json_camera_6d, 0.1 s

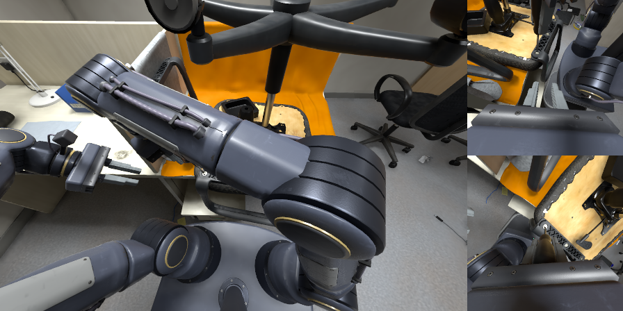R -134 0 423, 23 44 87, 74 -66 14, 27. L -277 58 435, 76 31 58, 11 81 -58, 26. Base. Head 9 54. Camera 571, 0 -58 -81
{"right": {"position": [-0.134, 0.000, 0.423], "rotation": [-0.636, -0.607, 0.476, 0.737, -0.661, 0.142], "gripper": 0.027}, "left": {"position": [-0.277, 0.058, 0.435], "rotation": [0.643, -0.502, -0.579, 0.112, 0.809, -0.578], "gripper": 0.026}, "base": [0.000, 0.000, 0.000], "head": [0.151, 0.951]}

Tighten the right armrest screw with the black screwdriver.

{"right": {"position": [-0.133, 0.000, 0.426], "rotation": [-0.392, -0.768, 0.506, 0.890, -0.457, -0.005], "gripper": 0.000}, "left": {"position": [-0.277, 0.058, 0.436], "rotation": [0.643, -0.502, -0.578, 0.112, 0.809, -0.578], "gripper": 0.026}, "base": [0.000, 0.000, 0.000], "head": [0.149, 0.951]}
